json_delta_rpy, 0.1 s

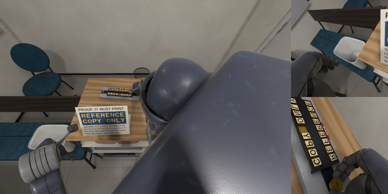R 387 -536 41, 0 0 -100, 87 -50 -1, 20, tips 15 30 124, 24 64 125, 6 65 126, -10 41 59, -21 40 53. L 429 4 230, 0 0 -100, -100 0 0, 96, tips 15 12 123, 21 -106 124, 4 -106 125, -13 -107 122, -28 -104 102. Base. Head -62 54. Camera 67 -66 772, 27 -52 -81, -88 -47 0

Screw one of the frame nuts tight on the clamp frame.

{"right": {"position": {"x": -0.9, "y": -0.5, "z": -0.6}, "rotation": {"roll": 0.1, "pitch": 0.0, "yaw": -9.3}, "grip": 0.06}}
